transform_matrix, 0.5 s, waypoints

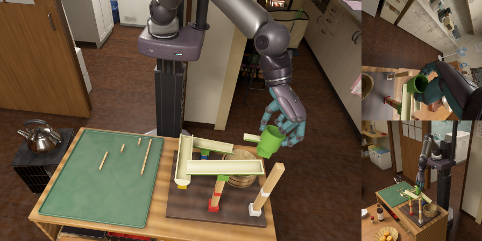R 613 433 405, 19 -19 -96, 50 86 -7, 48, tips 14 14 124, 24 77 125, 6 78 125, -10 43 56, -22 42 51. Base. Camera 1071 245 853, -71 -10 -70, -18 98 4
matrix: -0.846 0.500 0.186 0.613 0.468 0.863 -0.191 0.433 -0.256 -0.075 -0.964 0.405; gripper: 0.048; thumb: 0.014 0.014 0.124; index: 0.024 0.077 0.125; middle: 0.006 0.078 0.125; ring: -0.010 0.043 0.056; little: -0.022 0.042 0.051
base: 0.000 0.000 0.000

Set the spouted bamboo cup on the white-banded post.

matrix: -0.883 0.425 0.200 0.621 0.395 0.902 -0.174 0.491 -0.255 -0.074 -0.964 0.394; gripper: 0.033; thumb: 0.016 0.046 0.116; index: 0.022 0.060 0.122; middle: 0.006 0.061 0.120; ring: -0.011 0.042 0.056
